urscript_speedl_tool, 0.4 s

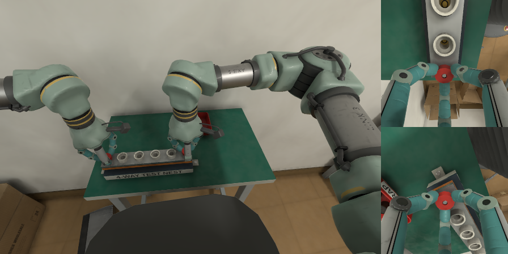R -12 423 306, 0 100 0, -80 0 -60, 23, tips 0 -19 147, 17 10 146, -16 10 146. L -255 422 281, 0 100 0, 59 0 -81, 23, tips 0 19 146, 17 -10 146, -17 -10 146. Base. Camera 502, 0 72 69, 100 0 0

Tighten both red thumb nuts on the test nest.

speedl(in_tool([-0.001, 0.000, 0.000, 0.01, 0.00, 1.57]), a=5) # right
rq_move(242) # right
set_thumb([0.000, 0.000, 0.000]) # right
set_index([0.000, 0.000, 0.000]) # right
set_middle([0.000, 0.000, 0.000]) # right
speedl(in_tool([-0.001, 0.000, 0.000, 0.00, 0.01, 1.57]), a=5) # left
rq_move(242) # left
set_thumb([0.000, 0.000, 0.000]) # left
set_index([0.000, 0.000, 0.000]) # left
set_middle([0.000, 0.000, 0.000]) # left
set_base([0.000, 0.000, 0.000])
